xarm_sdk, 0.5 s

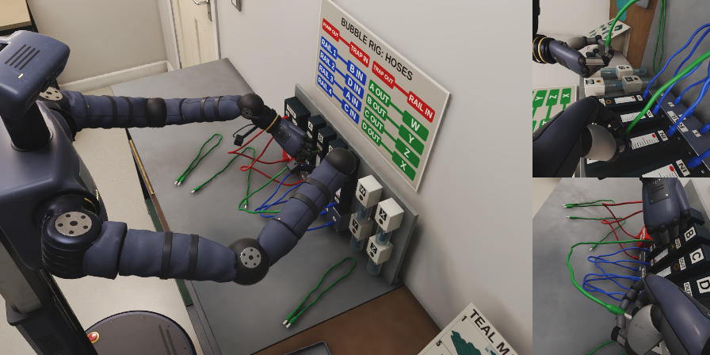R 623 -170 219, -23 -19 -95, 33 91 -26, 0, tips 18 36 106, 19 56 108, 6 45 63, -10 43 56, -22 42 51. L 714 8 235, 73 0 -68, 0 100 0, 0, tips 16 -38 125, 16 -56 126, 6 -44 68, -10 -40 60, -21 -40 54. Base. Camera 170 -858 1157, 30 64 -71, 90 -43 0
right.set_servo_cartesian([623.4, -170.5, 219.1, -164.7, -8.7, 157.9])
right.set_gripper_position(0)
right.move_thumb(17.6, 35.7, 105.9)
right.move_index(18.7, 55.6, 107.6)
right.move_middle(6.4, 44.8, 62.7)
right.move_ring(-9.8, 42.7, 55.8)
right.move_little(-21.8, 42.0, 50.7)
left.set_servo_cartesian([714.4, 8.0, 234.8, -179.9, 46.9, -179.7])
left.set_gripper_position(0)
left.move_thumb(15.5, -38.3, 125.0)
left.move_index(15.9, -56.3, 125.8)
left.move_middle(6.2, -43.7, 67.8)
left.move_ring(-9.8, -40.3, 59.5)
left.move_little(-21.2, -40.1, 53.6)
base.move(0.0, 0.0, 0.0)

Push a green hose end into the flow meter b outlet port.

right.move_thumb(20.6, 50.7, 98.9)
right.move_index(21.7, 40.6, 98.6)
right.move_middle(6.4, 44.8, 62.6)
right.move_ring(-9.9, 42.9, 55.6)
right.move_little(-21.5, 42.0, 50.6)
left.set_servo_cartesian([719.8, 9.1, 234.3, -179.9, 46.9, -179.7])
left.move_thumb(20.6, -80.6, 100.9)
left.move_index(24.1, -16.9, 100.8)
left.move_middle(6.2, -44.8, 63.9)
left.move_ring(-9.8, -41.4, 57.2)
left.move_little(-21.4, -41.5, 51.5)
